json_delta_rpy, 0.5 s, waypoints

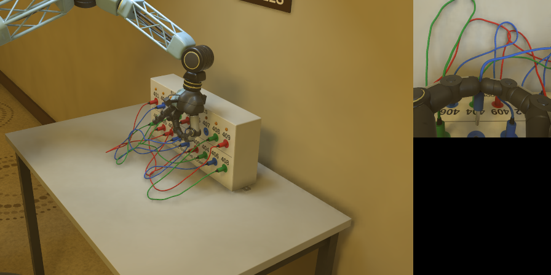R 735 -204 165, -17 4 -98, -19 98 7, 0, tips 0 -14 158, 30 123 159, 0 7 160, -30 128 154. Base. Camera 136 -1589 888, 40 81 -43, 90 -43 3

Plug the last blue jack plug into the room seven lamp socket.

{"arm": {"position": {"x": 31.5, "y": 5.5, "z": -0.2}, "rotation": {"roll": 0.1, "pitch": -0.6, "yaw": -0.2}, "thumb": {"thumb_x": 0.0, "thumb_y": 2.8, "thumb_z": -1.8}, "index": {"index_x": 0.0, "index_y": 3.2, "index_z": -3.2}, "middle": {"middle_x": 0.0, "middle_y": -4.2, "middle_z": -2.3}, "ring": {"ring_x": 0.0, "ring_y": 0.8, "ring_z": -0.8}}, "base": {"forward": -0.1, "left": 0.0, "turn_left": 0.0}}
